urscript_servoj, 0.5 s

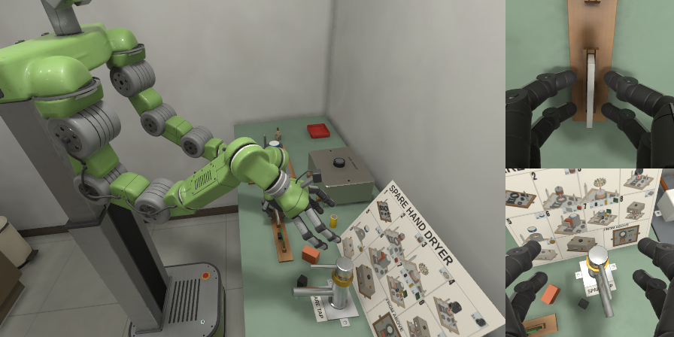R joints 20 -12 73 67 37 -101 115, 624 -372 317, 69 -15 -71, -21 -98 0, 94, tips 19 -55 147, 18 55 147, -18 55 147, -18 -55 147. L joints -28 22 31 40 37 -114 66, 546 -51 49, 0 0 -100, -100 -1 0, 26, tips 19 21 147, 18 -21 146, -18 -21 146, -18 21 147. Torso joints 783. Base. Camera 453 -809 807, 2 82 -58, 99 -8 -8
servoj([0.3538, -0.2010, 1.2786, 1.1637, 0.6495, -1.7674, 2.0081]) # right
rq_move(65) # right
set_thumb([0.019, -0.055, 0.147]) # right
set_index([0.018, 0.055, 0.147]) # right
set_middle([-0.018, 0.055, 0.147]) # right
set_ring([-0.018, -0.055, 0.147]) # right
servoj([-0.4911, 0.3831, 0.5400, 0.7054, 0.6542, -1.9876, 1.1542]) # left
rq_move(203) # left
set_thumb([0.019, 0.021, 0.147]) # left
set_index([0.018, -0.021, 0.146]) # left
set_middle([-0.018, -0.021, 0.146]) # left
set_ring([-0.018, 0.021, 0.147]) # left
set_torso([0.783])
set_base([0.000, 0.000, 0.0000])

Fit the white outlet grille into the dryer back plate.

rq_move(64) # right
rq_move(238) # left
set_thumb([0.019, 0.010, 0.147]) # left
set_index([0.018, -0.013, 0.146]) # left
set_middle([-0.018, -0.012, 0.146]) # left
set_ring([-0.018, 0.011, 0.147]) # left
set_base([0.000, 0.000, -0.0001])
